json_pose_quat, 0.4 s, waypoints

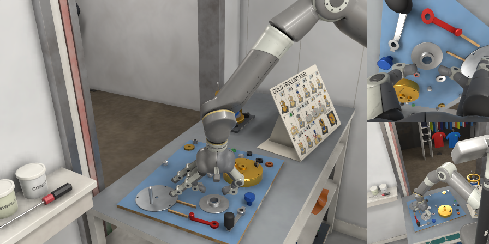R 556 343 861, 11 -10 -99, 88 46 5, 48, tips 0 -37 158, 30 123 158, 0 34 160, -30 125 156. Base. Camera 105 1147 1522, 52 -75 -41, -83 -55 -4
{"arm": {"position": [0.556, 0.343, 0.861], "rotation": [0.074, 0.517, 0.852, -0.015], "gripper": 0.048, "thumb": [0.000, -0.037, 0.158], "index": [0.030, 0.123, 0.158], "middle": [0.000, 0.034, 0.160], "ring": [-0.030, 0.125, 0.156]}, "base": [0.000, 0.000, 0.000]}

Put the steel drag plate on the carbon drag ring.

{"arm": {"position": [0.557, 0.342, 0.822], "index": [0.030, 0.125, 0.157], "middle": [0.000, 0.035, 0.160], "ring": [-0.030, 0.124, 0.157]}}
